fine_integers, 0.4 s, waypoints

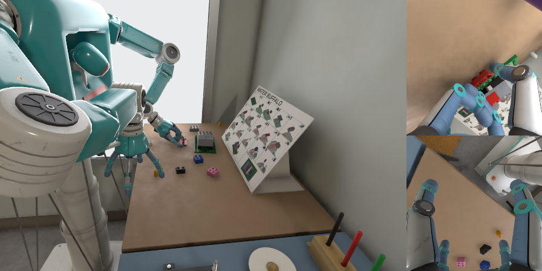R 272 -201 111, 0 1 -100, 0 100 1, 126, tips 0 -73 123, 72 0 123, 0 72 123, -72 0 123. L 386 206 11, 76 -3 -64, 4 100 0, 66, tips 0 39 123, -17 0 79, 0 -40 123, 11 0 102. Base. Camera 410 -724 478, 7 90 -42, 100 -5 6
27249,-20070,11114,10,31409,143,12610,0,-7256,12322,7238,0,12328,0,7238,12328,-7239,0,12328,38595,20571,1096,457,22696,-268,6579,0,3894,12320,-1692,0,7857,0,-4024,12330,1107,0,10176,0,0,0

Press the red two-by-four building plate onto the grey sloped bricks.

27266,-20069,11102,10,31414,145,12610,0,-7253,12323,7235,0,12329,0,7235,12329,-7235,0,12329,38602,20587,1080,455,22698,-261,4468,0,2764,12073,-1728,0,7968,0,-2862,12312,1379,0,9877,-1,0,-1
